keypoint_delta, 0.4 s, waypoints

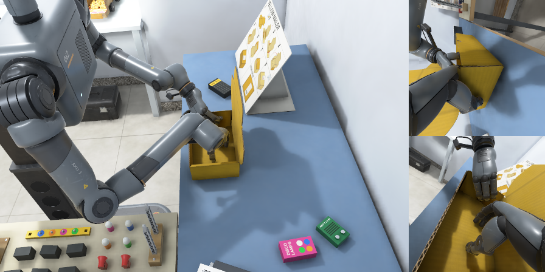R -33 911 789, 1 100 2, 22 -2 98, 50, tips 17 13 124, 26 79 125, 6 80 124, -16 80 121. L -33 892 923, 72 70 5, -7 0 100, 9, tips 16 -35 123, 25 -61 124, 6 -60 123, -14 -59 121. Base. Camera 932, -6 72 69, 100 8 0

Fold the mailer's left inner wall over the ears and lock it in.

R499506499498500493500502502t500501500i500501500r500500500 L498514499504496493503496510t505483494i500508497m500508496r500501500 B500500500
